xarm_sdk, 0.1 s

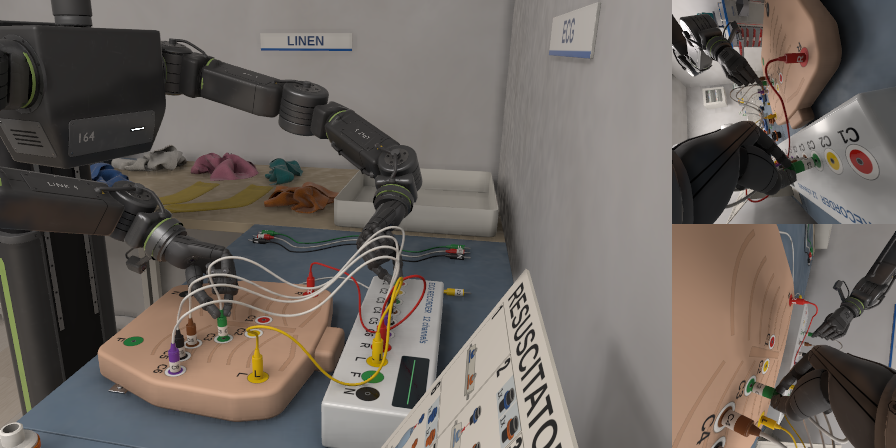R 491 -171 83, 63 -46 -62, 57 82 -2, 0, tips 13 31 104, 14 45 105, 6 37 56, -8 34 51, -18 33 45. L 673 12 103, 65 -42 -64, 58 81 5, 0, tips 12 -33 104, 14 -47 105, 5 -37 56, -9 -34 51, -18 -33 46. Base. Camera 955 -721 431, -44 85 -30, 89 46 0
right.set_servo_cartesian([490.6, -171.2, 83.1, -178.3, 51.4, 146.3])
right.set_gripper_position(0)
right.move_thumb(12.5, 31.1, 104.0)
right.move_index(13.6, 45.0, 105.3)
right.move_middle(5.6, 36.7, 55.8)
right.move_ring(-8.1, 33.7, 50.5)
right.move_little(-17.6, 33.2, 45.3)
left.set_servo_cartesian([672.9, 12.3, 102.8, 175.2, 50.3, 140.8])
left.set_gripper_position(0)
left.move_thumb(12.1, -32.9, 104.0)
left.move_index(13.6, -47.0, 104.7)
left.move_middle(5.2, -36.8, 56.0)
left.move_ring(-8.5, -33.9, 50.7)
left.move_little(-17.9, -33.2, 45.6)
base.move(0.0, 0.0, 0.0)

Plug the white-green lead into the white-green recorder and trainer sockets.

right.set_servo_cartesian([491.6, -173.5, 72.7, -177.8, 51.2, 146.5])
right.move_thumb(15.1, 47.6, 97.5)
right.move_index(17.6, 27.8, 97.5)
right.move_middle(5.6, 36.6, 54.7)
right.move_ring(-8.1, 33.8, 49.8)
right.move_little(-17.3, 33.1, 44.0)
left.set_servo_cartesian([675.0, 13.8, 92.3, 175.0, 50.1, 140.7])
left.move_thumb(14.9, -49.1, 97.5)
left.move_index(16.3, -31.6, 98.0)
left.move_middle(5.2, -36.7, 54.9)
left.move_ring(-8.6, -34.0, 49.8)
left.move_little(-17.5, -33.2, 44.8)
base.move(-0.1, 0.1, 0.0)
